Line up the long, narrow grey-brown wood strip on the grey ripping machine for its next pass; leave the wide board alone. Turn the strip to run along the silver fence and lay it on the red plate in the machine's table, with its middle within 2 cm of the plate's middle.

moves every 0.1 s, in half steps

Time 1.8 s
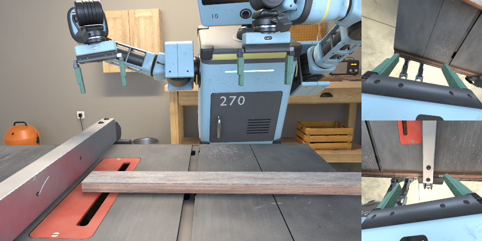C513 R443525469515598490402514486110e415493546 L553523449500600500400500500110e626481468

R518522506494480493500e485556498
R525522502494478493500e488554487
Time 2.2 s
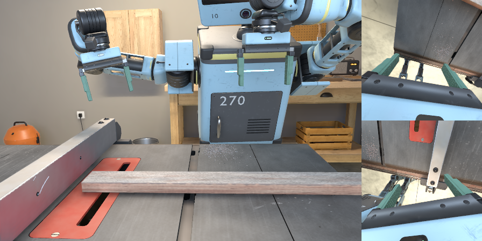C513 R448530470522597488406517470110e412505544 L553524449500600500400500500110e626481468

R539512492491470498500e494546469
R543508489492470500500e498544461
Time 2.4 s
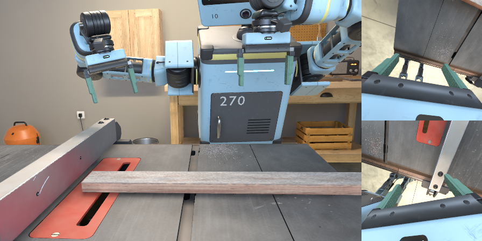C513 R452531469524596487411517459110e412510541 L553524449500600500400500500110e626481468

R546504488490470503500e500538459
R548502487488470503500e503530456 Le501500502
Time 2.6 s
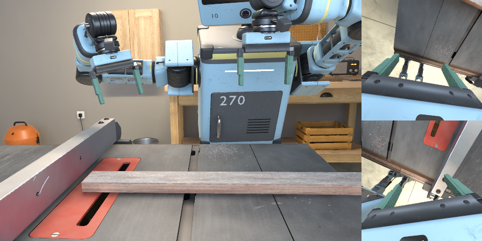C513 R457532468525596487416514448110e412514536 L553524449500600500400500500110e626481468

R546496488489470505500e502520454
R546494488489470507500e506514451
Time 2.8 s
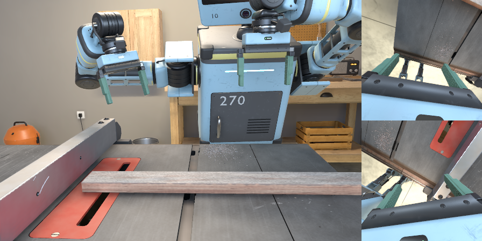C513 R462532467524596485422511439110e412517531 L553524449500600500400500500110e626481468

R545490488489472507500e508508452
R543490489488474509500e509502456
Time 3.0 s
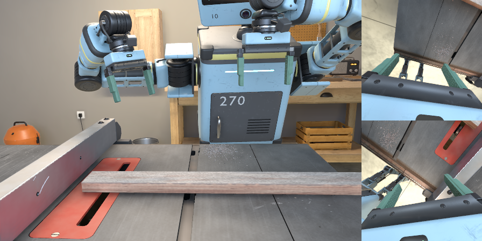C513 R467531465524596484429506430110e413518526 L553524449500600500400500500110e626481468

R539488492488474511500e510498458
R537488492490476511500e509492463
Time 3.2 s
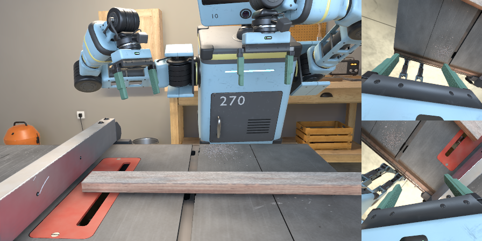C513 R471530464521596482436500423110e414517522 L553523449500600500400500500110e626481469

R533488493490478509500e512488466
R530488494490480509500e511488470
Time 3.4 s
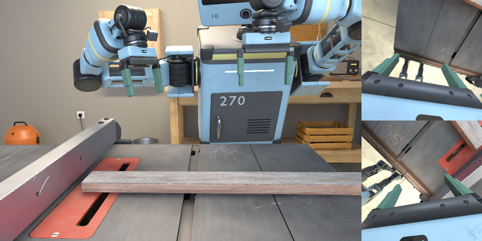C513 R475528464519596480442495418110e415516518 L553524449500600500400500500110e626481468

R526488497492484510500e509492471
R522490498494486510500e509490473
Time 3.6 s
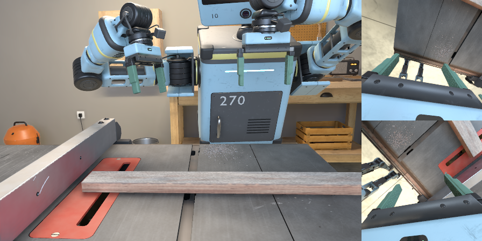C513 R478527463517596478448490415110e417515515 L553524449500600500400500500110e626481468

R516490498494488508500e508490481
R512494499495492505500e505492488
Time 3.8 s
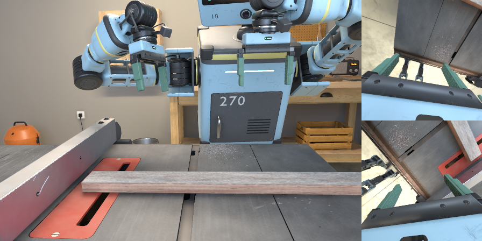C513 R480526463515596477452487413110e418514512 L553524449500600500400500500110e626481468

R510496499497494503500e504496491
R506498500499496502500e502498493
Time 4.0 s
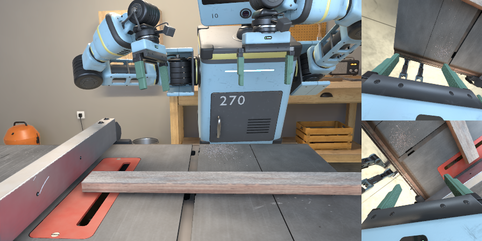C513 R481526463514596476455485412110e418514511 L553523449500600500400500500110e626481469

Re501498498
hold
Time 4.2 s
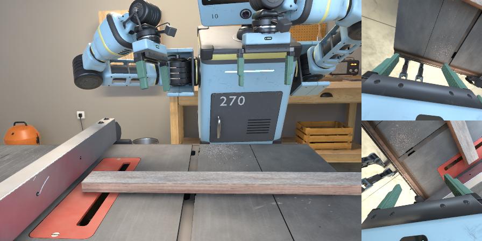C513 R481526463514596476455484412110e418513511 L553524449500600500400500500110e626481468

hold
hold
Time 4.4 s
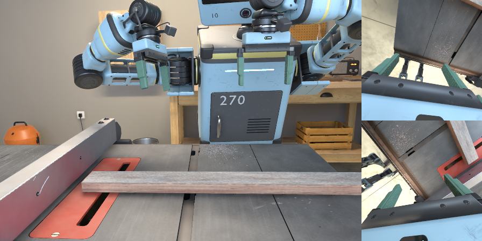C513 R481526463514596476455484412110e418513511 L553524449500600500400500500110e626480469

R506502492
R513504480501498502500
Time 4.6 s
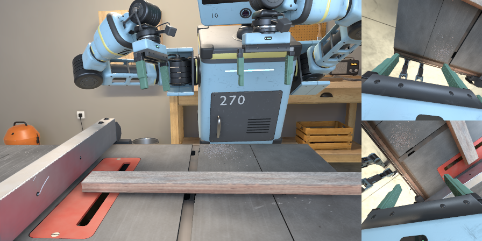C513 R481526463514596476455484412110e418513510 L553524449500600500400500500110e626480469

R527508462503494503500
R539512444505492503500e533494438
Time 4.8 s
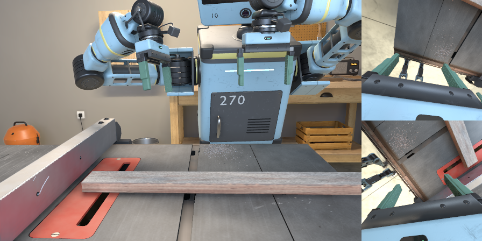C513 R484526459513596477457485411110e421514505 L553523449500600500400500500110e626480469

R550516429505490505500e540486432
R555516424505490505500e546476432
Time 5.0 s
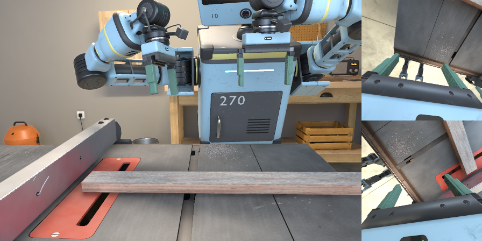C513 R489528452512597480461486409110e425512498 L553524449500600500400500500110e626481468

R556516421505490505500e554482430
R556518419505490505500e559480433
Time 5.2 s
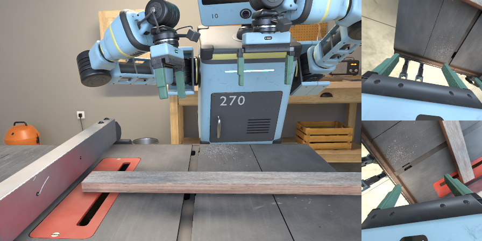C513 R495530443511598483464488407110e431510490 L553523449500600500400500500110e626481469

R557520419506488507500e564478436
R557520419505488505500e569484439
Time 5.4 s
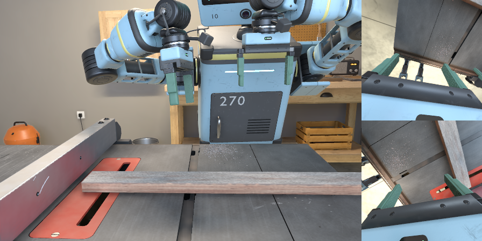C513 R501533434510599486469490406110e438508483 L553524449500600500400500500110e626481468

R556520421505490505500e572494442
R556524421503490505500e577496445
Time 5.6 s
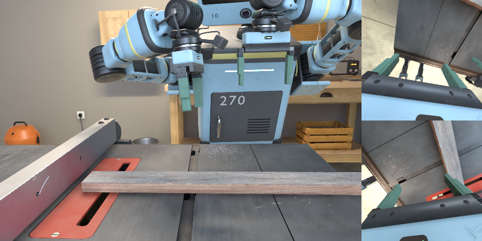C513 R507535426509599489473492404110e446507477 L553523449500600500400500500110e626480469

R556526421503488505500
R556524419505488505500
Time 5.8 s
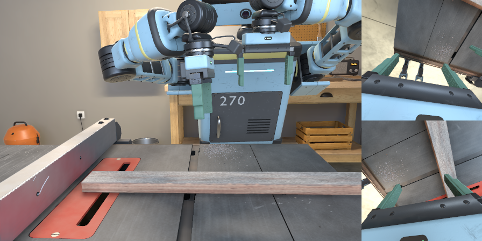C513 R513537418507599491477493403110e455506471 L553523449500600500400500500110e626481468

R556530421505490505500
R555532424505490505500
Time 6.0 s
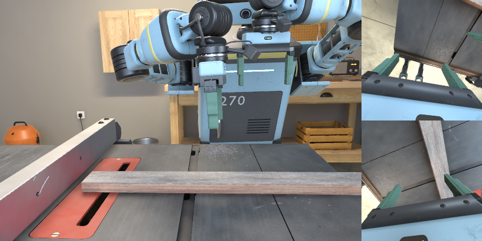C513 R519541409505600494481495402110e465507466 L553524449500600500400500500110e626481468

R551534427505490505500
R548534432505490505500
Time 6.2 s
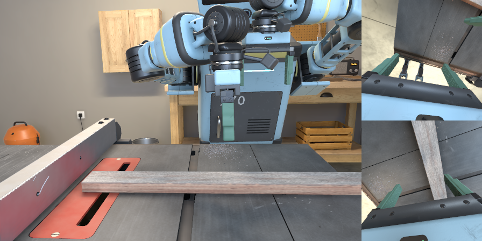C513 R525544401504600497485497401110e477507462 L553524449500600500400500500110e626481468

R541538442503490503500
R533542452503492503500
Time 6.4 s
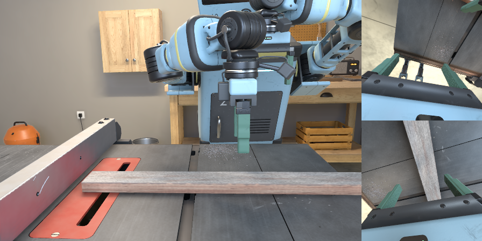C513 R529548395502600499488499401110e489508461 L553524449500600500400500500110e626481468

R524542465501494504500
R513534480501496502500
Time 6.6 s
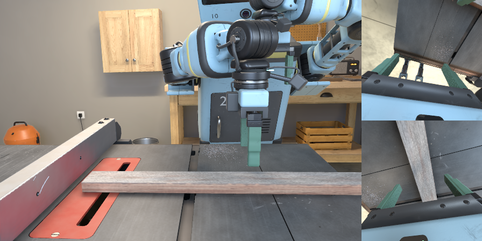C513 R532553391501600500491500400110e499509460 L553524449500600500400500500110e626481468

R504522491500498500500
hold
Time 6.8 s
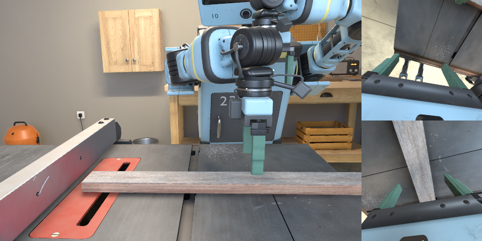C513 R533556390500600500492500400110e502510460 L553524449500600500400500500110e626481468

R500502500
hold
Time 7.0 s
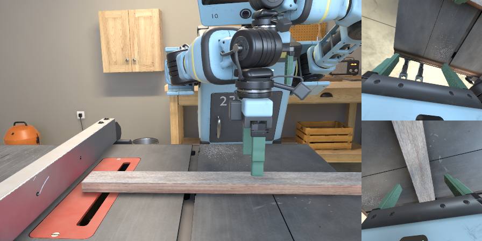C513 R532556390500600500492500400110e502510460 L553524449500600500400500500110e626481468

hold
R498518501
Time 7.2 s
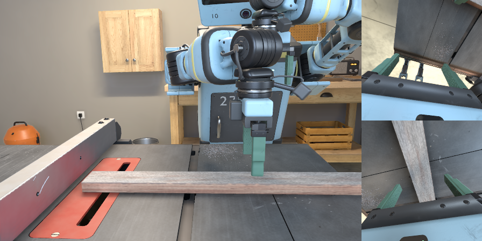C513 R533556390500600500492500400110e502510460 L553524449500600500400500500110e626481468

R498534501
R496544501
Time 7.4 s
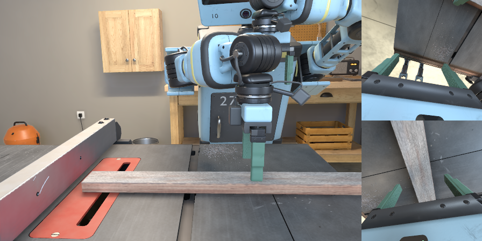C513 R532560390500600500492500400110e500512460 L553524449500600500400500500110e626481468

R498542501
R499534502
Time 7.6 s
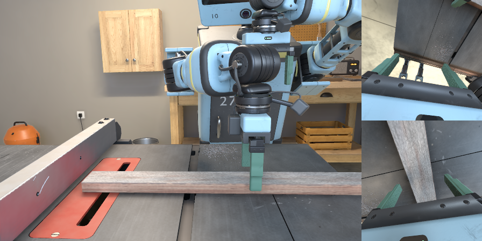C513 R532564390500600500492500400110e499515460 L553524449500600500400500500110e626481468

R501524502
R500512500
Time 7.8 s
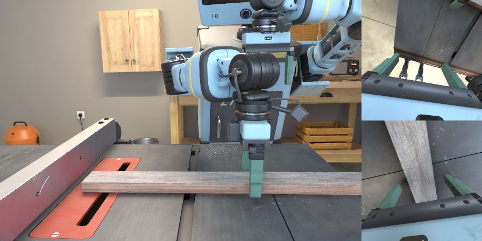C513 R532567391500600500491500400110e498516460 L553524449500600500400500500110e626481468

hold
hold
R500500500500500500460
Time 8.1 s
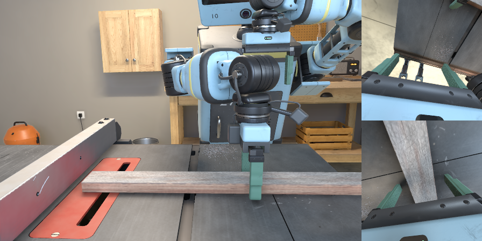C513 R532567391501600500491500400110e498517460 L553524449500600500400500500110e626481468

R500500500500500500460
R500500500500500500460
hold
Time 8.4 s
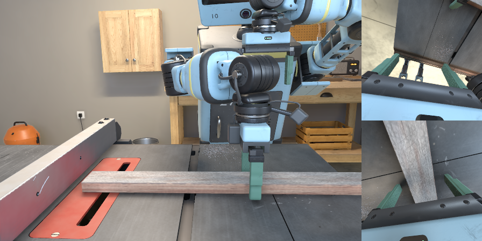C513 R532567391501600500491500400106e498517460 L553524449500600500400500500110e626481468

hold
R500500500500500500460
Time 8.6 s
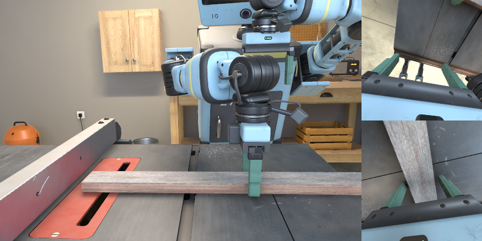C513 R532567391501600500492500400077e498517460 L553524449500600500400500500110e626481468

R500500500500500500461
hold
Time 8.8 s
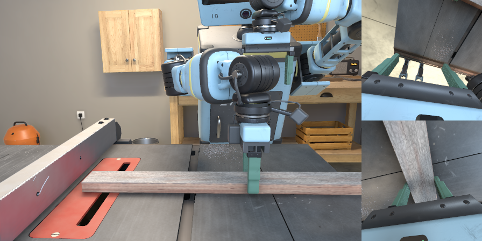C513 R532567391501600500491500400060e498517460 L553524449500600500400500500110e626481468

hold
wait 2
R500494500
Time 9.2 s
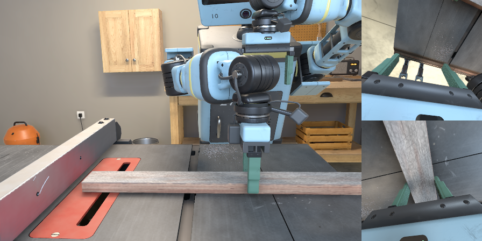C513 R532567391501600500491500400060e498517460 L553524449500600500400500500110e626481468

R500488500
R500472500500502500500
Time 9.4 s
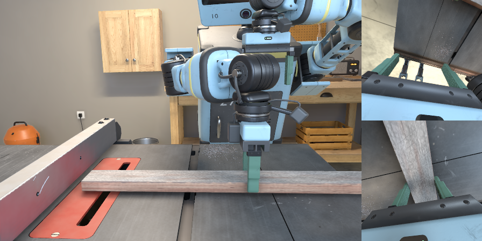C513 R532566391500600500491500400060e498516460 L553524449500600500400500500110e626481468

R500462500500508500500
R496454501500516500500
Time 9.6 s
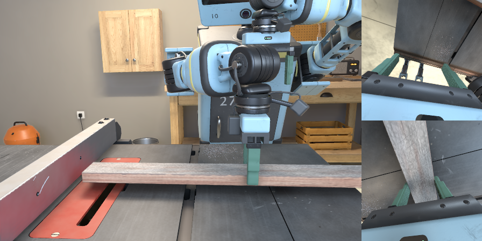C513 R532562390500600500487500401060e499514460 L553523449500600500400500500110e626481468

R494456502500524500500
R490468501500530500500e494478502
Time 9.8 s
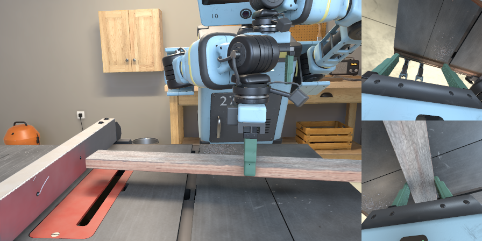C513 R531558391500600500477500403060e499512460 L553524449500600500400500500110e626481468

R484480500500534500500e486484502
R476490502498534501500e471494499
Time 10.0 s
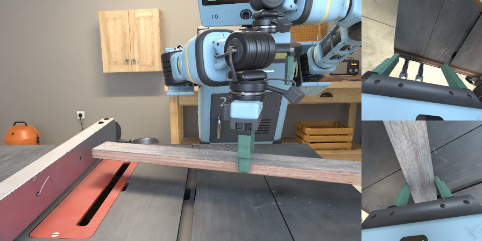C513 R529556390500600500464500407060e498510460 L553524449500600500400500500110e626481468

R472492503498534501500
R466498503500534500500
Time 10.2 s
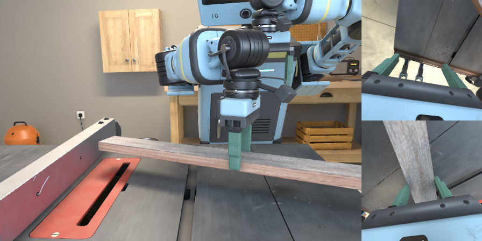C513 R526556391500600500452500412060e494510460 L553523449500600500400500500110e626481469

R461500502500534500500
R457498503500534500500
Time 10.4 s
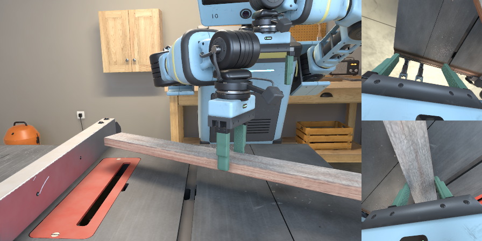C513 R521556391500600500440500420060e490511460 L553524449500600500400500500110e626481468

R452498504500536500500
R446496506500536500500
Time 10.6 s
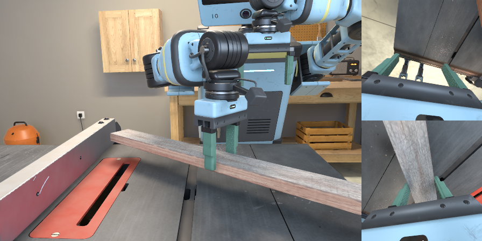C513 R516556391500600500429500429060e485511461 L553524449500600500400500500110e626481468

R439498505500534500500
R435498504499534498500
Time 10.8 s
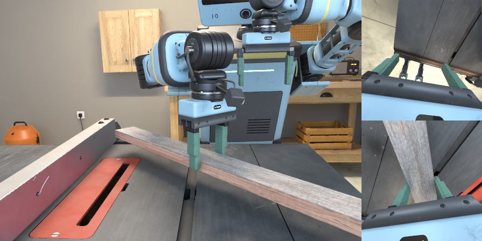C513 R509556392500600500421500439060e480512461 L553524449500600500400500500110e626481468

R431498505500534500500e448498514
R425496507500536500500e448496514
